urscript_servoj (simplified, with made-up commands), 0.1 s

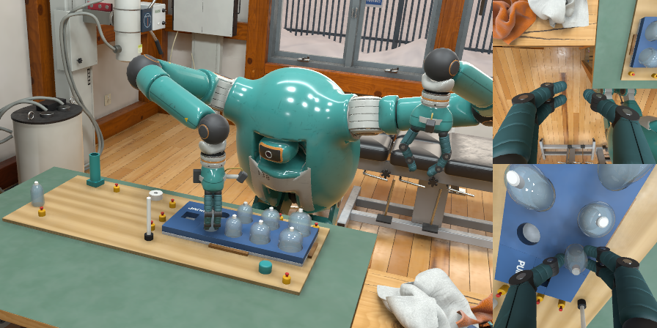R joints 136 48 -100 95 109 -73 40, 518 -40 57, 0 1 -100, 86 50 1, 25, tips 0 -21 145, 12 21 146, -12 20 146. L joints 140 114 -78 113 -65 113 -57, 372 419 243, 1 0 -100, 0 -100 0, 24, tips 0 21 146, 12 -20 147, -12 -20 147. Torso joints 337. Base. Camera 1638 483 690, -87 -34 -36, -39 92 6
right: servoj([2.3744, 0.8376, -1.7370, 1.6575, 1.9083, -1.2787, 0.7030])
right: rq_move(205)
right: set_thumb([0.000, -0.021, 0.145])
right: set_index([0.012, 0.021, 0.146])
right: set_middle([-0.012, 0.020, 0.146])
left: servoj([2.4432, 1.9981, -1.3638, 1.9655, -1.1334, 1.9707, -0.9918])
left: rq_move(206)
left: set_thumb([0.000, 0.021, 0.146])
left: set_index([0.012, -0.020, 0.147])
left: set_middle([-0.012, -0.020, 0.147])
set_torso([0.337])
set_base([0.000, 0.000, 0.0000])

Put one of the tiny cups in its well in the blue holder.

right: servoj([2.3740, 0.8391, -1.7374, 1.6586, 1.9073, -1.2782, 0.7033])
right: rq_move(207)
right: set_thumb([0.000, -0.022, 0.144])
right: set_middle([-0.012, 0.021, 0.146])
left: rq_move(205)
set_base([0.000, 0.000, 0.0001])
